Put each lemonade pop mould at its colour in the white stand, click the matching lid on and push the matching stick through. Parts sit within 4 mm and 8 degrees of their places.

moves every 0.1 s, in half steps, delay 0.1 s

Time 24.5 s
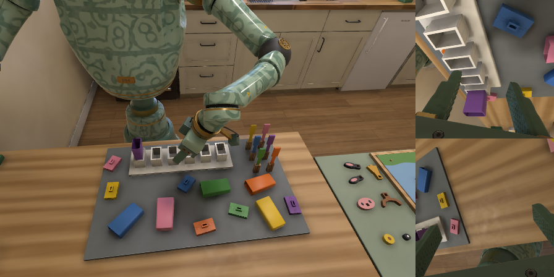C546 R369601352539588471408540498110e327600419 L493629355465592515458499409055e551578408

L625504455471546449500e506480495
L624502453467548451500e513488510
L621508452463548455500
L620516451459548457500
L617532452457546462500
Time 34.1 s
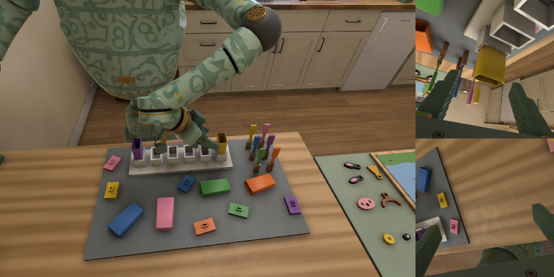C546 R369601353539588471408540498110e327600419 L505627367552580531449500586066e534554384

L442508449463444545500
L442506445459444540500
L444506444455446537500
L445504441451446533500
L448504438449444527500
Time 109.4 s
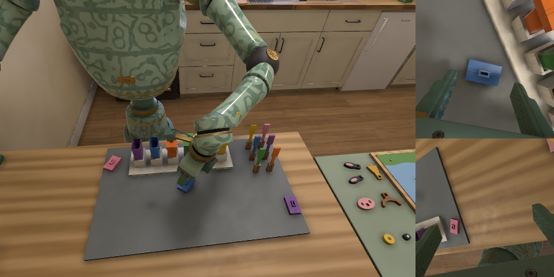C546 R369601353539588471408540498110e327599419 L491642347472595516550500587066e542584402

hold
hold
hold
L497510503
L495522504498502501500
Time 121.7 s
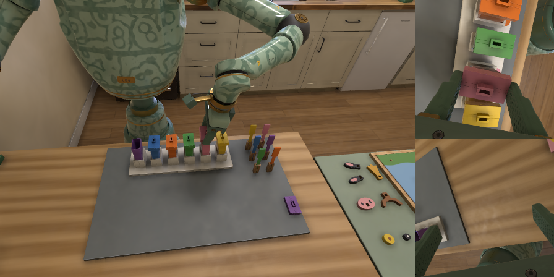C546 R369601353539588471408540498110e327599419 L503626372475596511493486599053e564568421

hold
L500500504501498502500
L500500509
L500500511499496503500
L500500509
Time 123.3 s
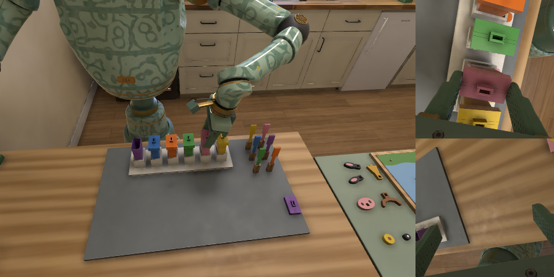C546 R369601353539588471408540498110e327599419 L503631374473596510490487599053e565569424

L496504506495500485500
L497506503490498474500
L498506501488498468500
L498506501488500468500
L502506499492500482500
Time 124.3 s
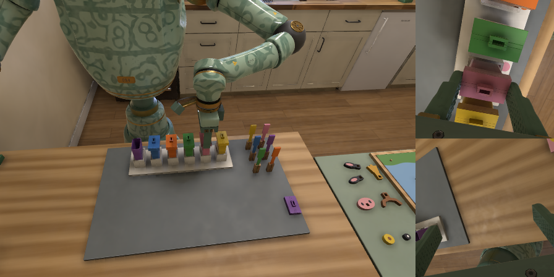C546 R369601353539588471408540498110e327599419 L503633375498600500487500599053e562571419

L501516502
L501520502
L499524503
L497524503
L497522503
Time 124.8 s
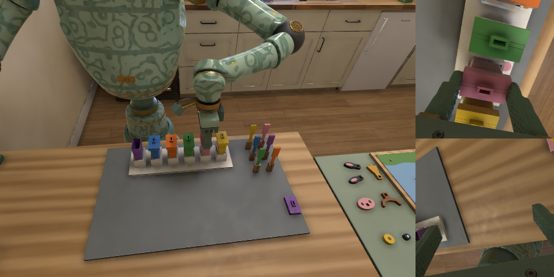C546 R369601353539588471408540498110e327600419 L503634375499600499487501599053e561572419

L499512503
L499502503
L499500503
hold
L496500502500500500500
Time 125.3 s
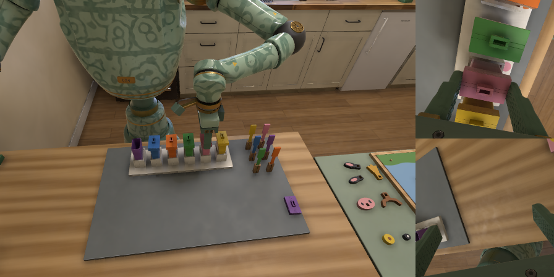C546 R369601353539588471408540498110e327599419 L503633375499600499487500599053e562571419

hold
hold
L500500500501500502513
hold
L500500500500500500500
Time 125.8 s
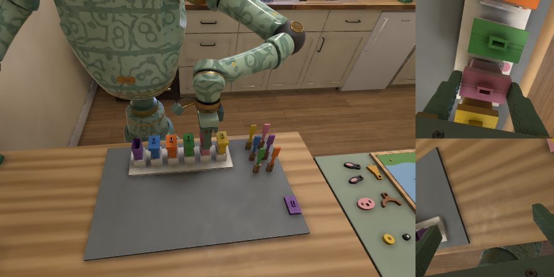C546 R369601353539588471408540498110e327599419 L503634375498600500487500599066e561572419

hold
L501496502
L500484500
L502470499
L512450492501500497500
L529436481500500496503
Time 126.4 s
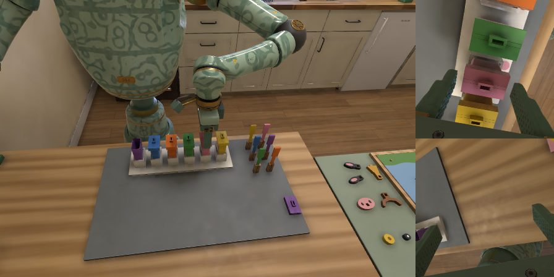C546 R369601353539588471408540498110e327599419 L504629374499600500487500599066e562568418

L554446463501500493500
L578466445503500488500
L595484433502502486500
L605496427502502484504
L608512428502502484500
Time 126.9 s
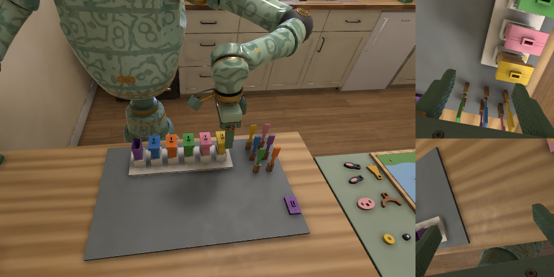C546 R369601353539588471408540498110e327599419 L523619360508600501488500599073e563563417

L610526427501502482500
L610550427501502482500
L608572428501500482500
L601584433501502482500
L588580443499502483500
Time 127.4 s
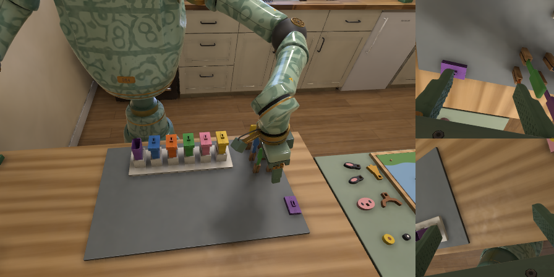C546 R369601353539588471408540498110e327599419 L552631340523597504489498599073e554571407

L565560460499502487500
L540538476499502492500
L518516487
L505506496
hold
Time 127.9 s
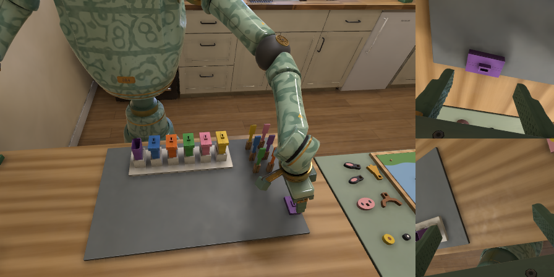C546 R369601353539588471408540498110e327599419 L565643332529595504489499599073e547574400

hold
L500500500499500498500
hold
L501504502
L503514501
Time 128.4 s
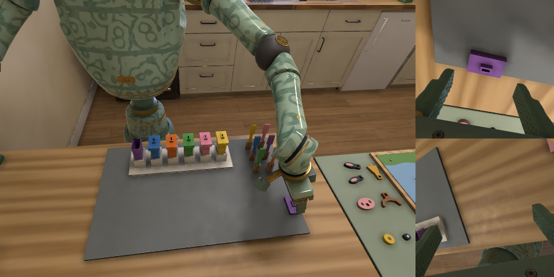C546 R369601353539588471408540498110e327599419 L565643332531595504490500599073e547575401

L504530500498502501500
L507546501
L508548503
L505536502
L503518503
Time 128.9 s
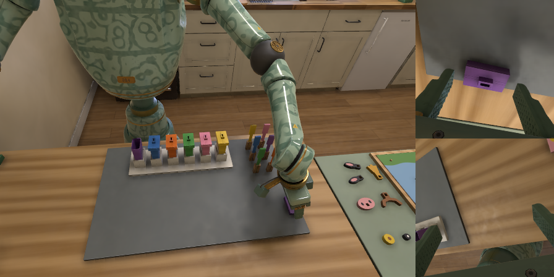C546 R369601353539588471408540498110e327599419 L566653332530595503490500600073e542579399

L501508502
hold
hold
hold
L501498502500500500473
hold
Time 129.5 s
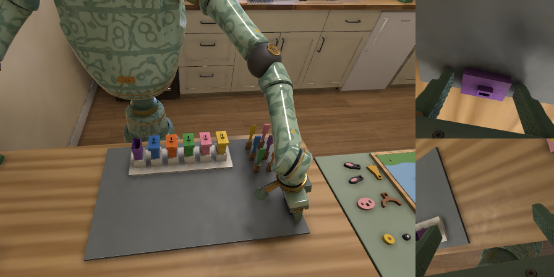C546 R369601353539588471408540498110e327599419 L567655332530595503490500600073e542579399

hold
hold
L500492500
L500480500
L492456501500500500504
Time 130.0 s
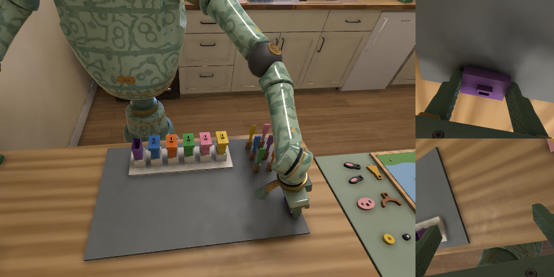C546 R369601353539588471408540498110e327599419 L567652332530595503490500600053e543578399

L478428505501500502500
L454406514502500504500
L423392523502500505500
L399400530505500506500
L382420535506498508500
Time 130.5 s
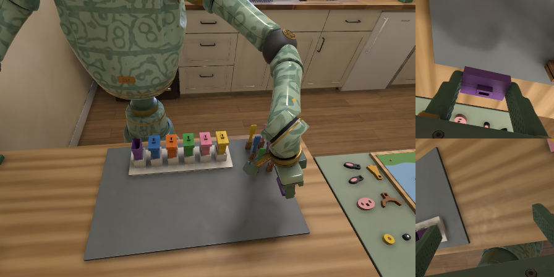C546 R369601353539588471408540498110e327599419 L551629337528596503491499600053e553571405

L378448537507498510500
L377474538507500510500
L375490538507500510500
L375496538504500509500
L373498539504500509500
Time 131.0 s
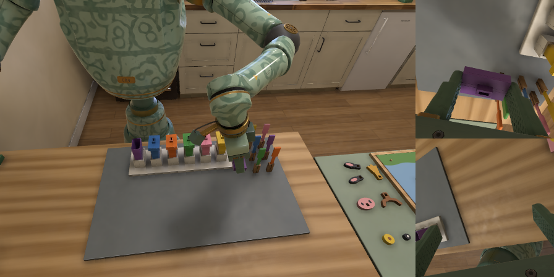C546 R369601353539588471408540498110e327599419 L515621348520598507491495599053e551568401

L373500539504498509500
L373500539505498511500
L374498537505500511500
L374498537506500508500
L375498538504500509500
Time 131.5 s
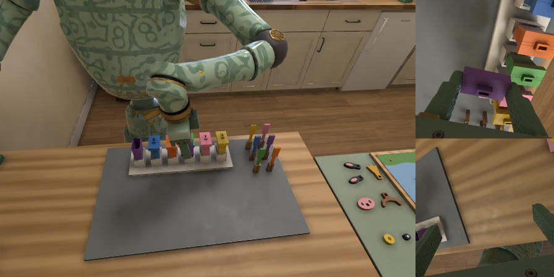C546 R369601353539588471408540498110e327599419 L484621358513599511491490599053e538568390

L377500538504498509500
L380500536504498509500e427512465
L396502531503500507500e433516473
L425508523502500505500e449516483
L452514515e466518493
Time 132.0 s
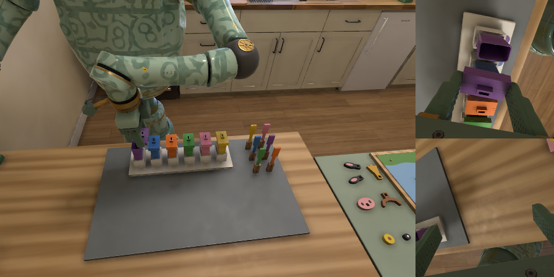C546 R369601353539588471408540499110e327600419 L455622366507599514491486599053e520571382

L479520507
L495518502499500503500
L501510502
L501502502
hold
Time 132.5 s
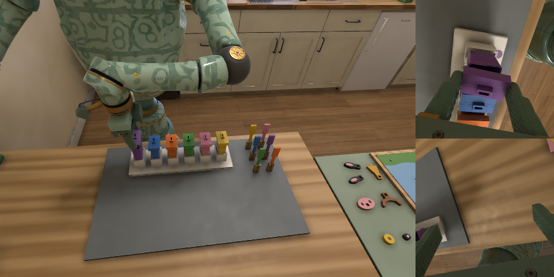C546 R369601353539588471408540498110e327600419 L452626367505599514491486599053e518575383

hold
L504508500
L508518499
L508520499
L502514499
L496508502
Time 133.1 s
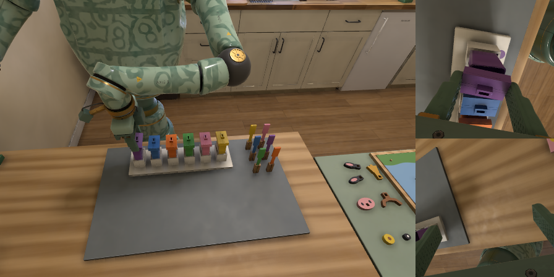C546 R369601353539588471408540498110e327600419 L453629367505599514491486599053e519577384

L491502504
L494500505499500498500
L496500506499500494500
L496502506495498485500
L496504502489498474500
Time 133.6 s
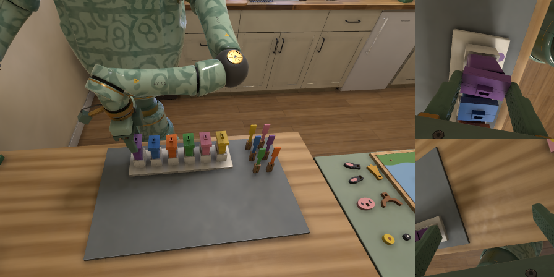C546 R369601353539588471408540498110e327600419 L452630368509599513490488599053e515576382

L496506502486498469500
L498506501489498470500
L502506499494500481500
L505504498
hold
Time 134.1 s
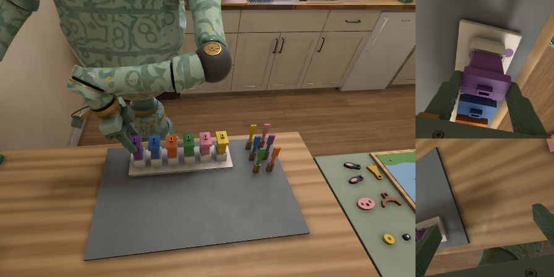C546 R369601353539588471408540498110e327600419 L451632368531595504488499599053e506571378

hold
hold
hold
hold
L500508500500500500490
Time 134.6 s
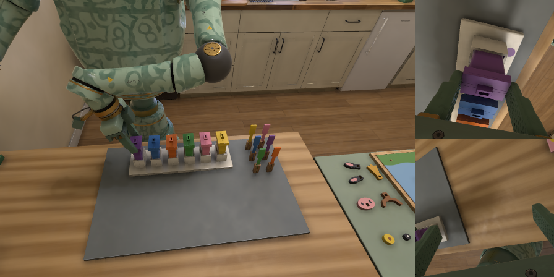C546 R369601353539588471408540498110e327600419 L452632368530595505488499599053e506571378

L500516500
L501520502
L501524502
L500524500
L500522500
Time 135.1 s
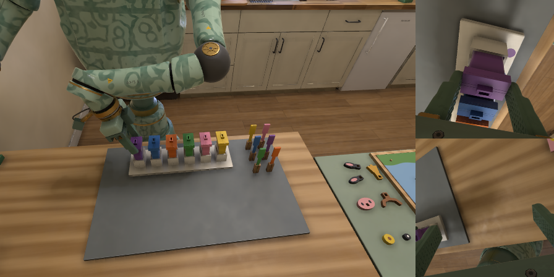C546 R369601353539588471408540498110e327600419 L452633368532595504488500599053e505571378

L502512499e508518508
L502500499
hold
L501500502
L501498502498500501500
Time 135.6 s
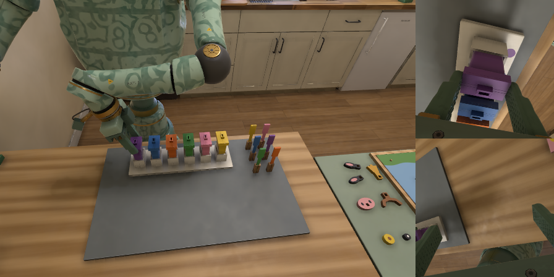C546 R369601353539588471408540498110e327600419 L452633368531595505488499599053e506572379

L500500500
L500500500500500500513
hold
hold
hold
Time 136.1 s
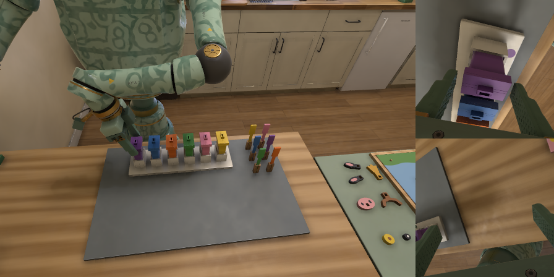C546 R369601353539588471408540498110e327599419 L452633368530595504488499599066e506572379

L500496500
L500486500
L503472501
L514460502
L529456502499500503500
L557472505500498504500
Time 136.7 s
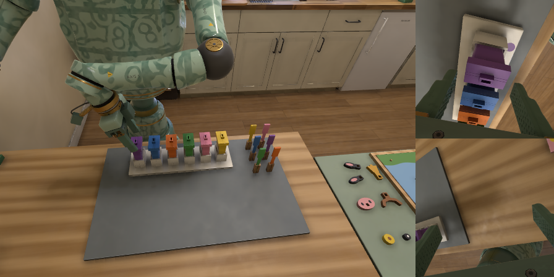C546 R369601353539588471408540498110e327600419 L454626368530595504488500599066e510565377

L582490507499498507487e592504529
L600498508500500509500e611516547
L612500509500500509488e616514560
L614502510500500509500
L612502511500500509487
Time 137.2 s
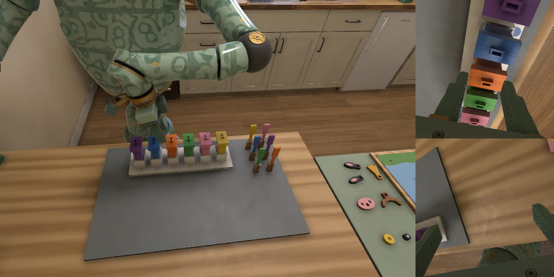C546 R369601353539588471408540498110e327600419 L479624370522598503487500599040e540568391

L612502511500500509500
L612500511500500509500
L612500511499500507500
L612500509497498508500
L612500509498498510500
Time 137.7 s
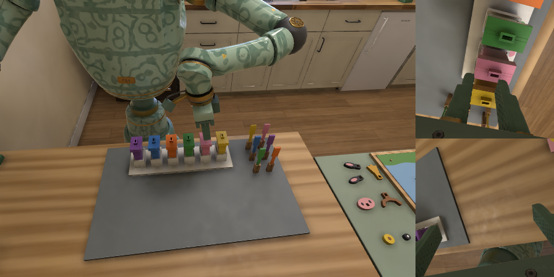C546 R369601353539588471408540498110e327600419 L513624372512599502487500599027e563564417

L614500510500500509500
L616500510500500509500
L612500509498500510500
L603498511497502508500
L592498509499502507500
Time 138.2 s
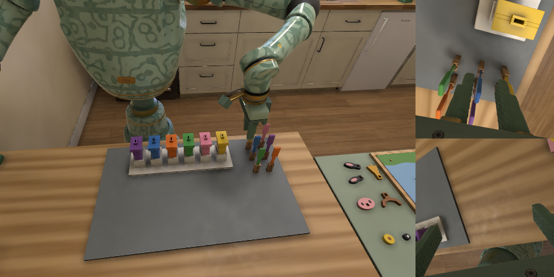C546 R369601353539588471408540498110e327600419 L541624374503600501486500599027e572553439

L566498506500500504500
L541500504499500503500
L519500503
hold
hold
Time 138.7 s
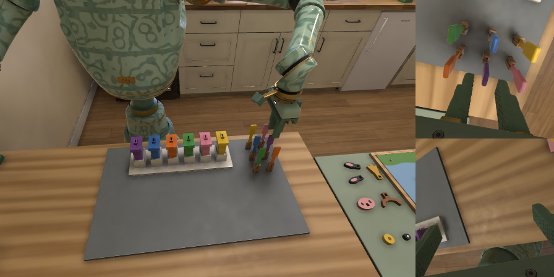C546 R369601353539588471408540498110e327600419 L554624375500600500487500599027e573550443

hold
hold
L498500501
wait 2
L500500500
hold
L500502500
L500508500501500502500
L501516502
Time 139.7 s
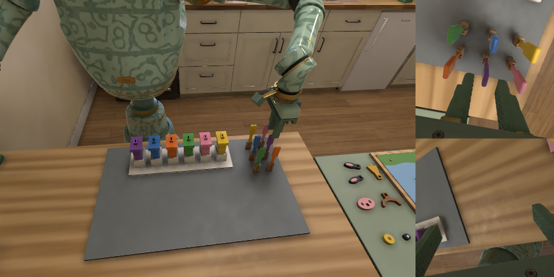C546 R369601353539588471408540498110e327600419 L554625375500600500487500599027e573550442

L501532502501502502500
L501542502
L501536502
L501524502
L498512501
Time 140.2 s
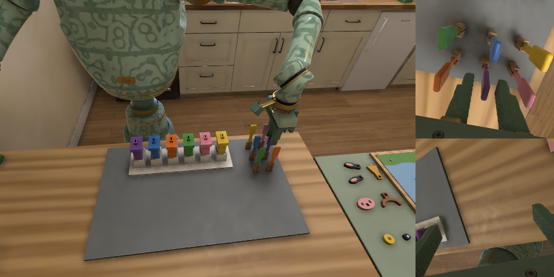C546 R369601353539588471408540498110e327600419 L554634376498600501488499599027e572553441

hold
L500498500
hold
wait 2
L500500500500500500473
hold
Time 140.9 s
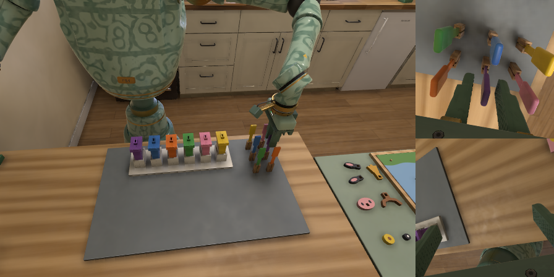C546 R369601353539588471408540498110e327600419 L554635375498600501488499599010e572553441

hold
hold
L500492500
L500478500
L500454500
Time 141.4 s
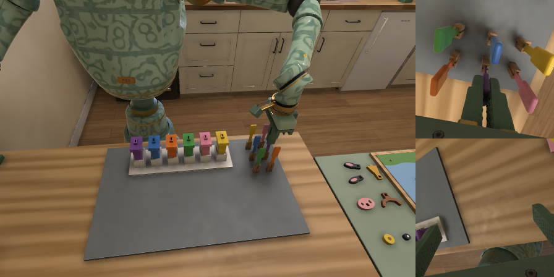C546 R369601353539588471408540498110e327600419 L554632376498600501488499599006e573553441

L500428500
L500406500
L500396500
L494402501501502502500
L478420499501510502500
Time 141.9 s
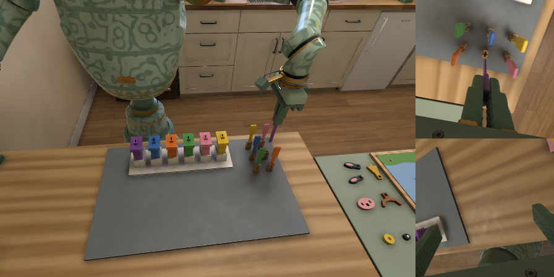C546 R369601353539588471408540498110e327600419 L553608376498600500488499599006e573546445

L453446497502520499500
L422472493502534499500
L397492491500546500500
L381498489501552502500
L378500491501554502500
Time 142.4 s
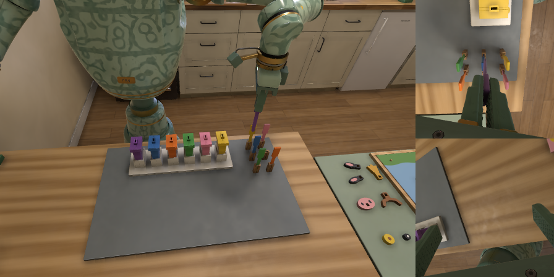C546 R369601353539588471408540498110e327600419 L528601374499600501528499596006e571552434

L375500490500554500500e469532411
L377498489500552500500
L377498489499554503500
L375500490499554503500
L375498490499554503500
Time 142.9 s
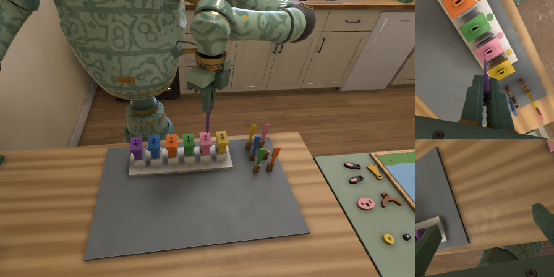C546 R369601353539588471408540498110e327599419 L497601371500600501568499573006e558560407

L378498491499554503500
L378500491498554501500
L378500491498552501500e398520423
L381498489499550503500e395522437
L397502491499544503500e407520454
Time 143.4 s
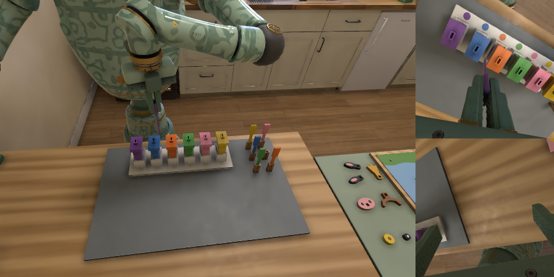C546 R369601353539588471408540499110e327599419 L463600369500600501595499530006e532565385

L423508495499534503500e429520473
L455516496501520502500e456524489
L481522497501508502500
L496520500
L500510500498500501500
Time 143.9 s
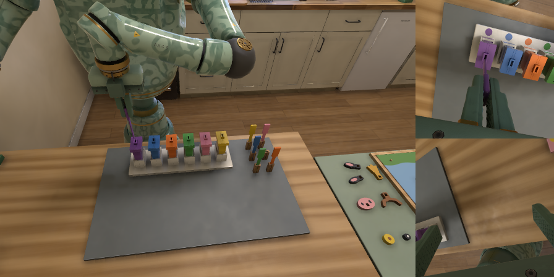C546 R369601353539588471408540498110e327599419 L452605368500600501599500513006e520570382

L501502502
hold
hold
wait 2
L502500499
hold
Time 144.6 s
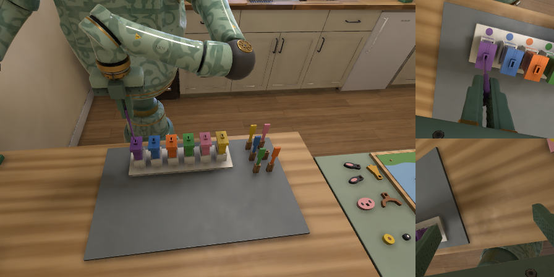C546 R369601353539588471408540498110e327600419 L452605368499600500599501513006e520571382

hold
L501498502
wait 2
L501504502502502499500
L501508502
L501510502503500501500
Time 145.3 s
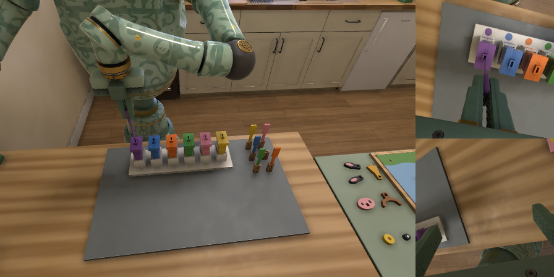C546 R369601353539588471408540498110e327600419 L452606368500600501599500512006e521571382

L501510502
L500510500500500500500
L500510500
L501508502
hold
